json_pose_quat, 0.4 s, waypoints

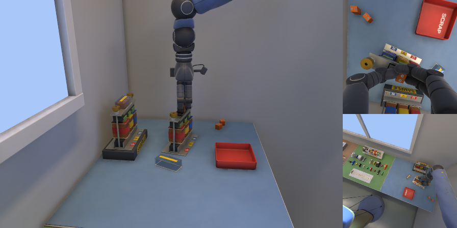R 727 -645 998, 0 0 -100, -22 98 0, 4, tips 0 -16 160, 15 -2 156, -15 22 163. Base. Camera 562 317 1322, 20 -92 -34, -98 -21 -1
{"arm": {"position": [0.727, -0.645, 0.998], "rotation": [0.000, 0.111, -0.994, -0.001], "gripper": 0.004, "thumb": [0.000, -0.016, 0.160], "index": [0.015, -0.002, 0.156], "middle": [-0.015, 0.022, 0.163]}, "base": [0.000, 0.000, 0.000]}

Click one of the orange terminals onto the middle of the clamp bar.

{"arm": {"position": [0.727, -0.645, 1.008], "rotation": [0.000, 0.120, -0.993, -0.001], "gripper": 0.022, "thumb": [0.000, -0.022, 0.159], "index": [0.015, 0.019, 0.159], "middle": [-0.015, 0.024, 0.160]}, "base": [0.000, 0.000, 0.001]}
